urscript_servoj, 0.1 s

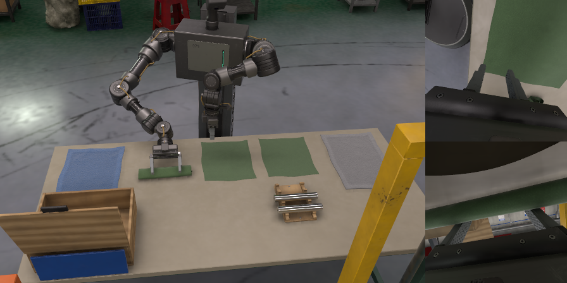R joints 68 22 -96 86 10 -46 -99, 734 -48 37, 90 30 -31, -32 95 0, 108. L joints 111 12 -114 107 -66 14 112, 485 99 78, 0 0 -100, 95 32 0, 42. Torso joints 638. Base. Camera 1967 414 1259, -76 -16 -63, -22 98 1
servoj([1.1861, 0.3861, -1.6833, 1.5039, 0.1702, -0.8097, -1.7294]) # right
rq_move(5) # right
servoj([1.9428, 0.2162, -1.9938, 1.8724, -1.1434, 0.2466, 1.9584]) # left
rq_move(157) # left
set_torso([0.638])
set_base([0.000, 0.000, 0.0000])

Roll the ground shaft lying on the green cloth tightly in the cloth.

servoj([1.1833, 0.3661, -1.6641, 1.4503, 0.1335, -0.7744, -1.7030]) # right
servoj([1.9424, 0.2153, -1.9944, 1.8688, -1.1434, 0.2483, 1.9560]) # left
set_base([0.000, 0.000, -0.0003])
